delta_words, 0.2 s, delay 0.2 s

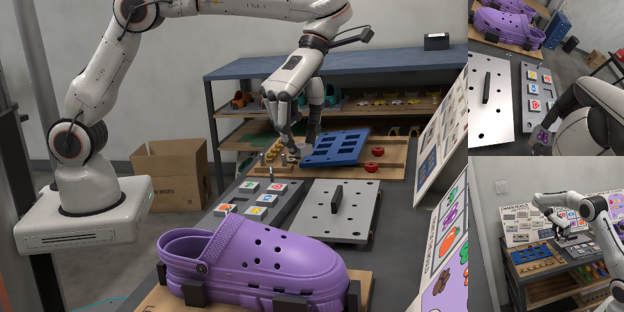R 104 325 1022, 3 100 0, -82 2 -57, 15, tips 22 41 176, 22 90 178, 9 64 89, -15 61 79, -31 60 72. Base. Camera 1224, -4 31 95, 99 11 0

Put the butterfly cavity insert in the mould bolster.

R left 64 down 1 near 46 cw 27 tipleft 1 close 15t502522494i503478493m500499500r500501500l501499500 B500500500
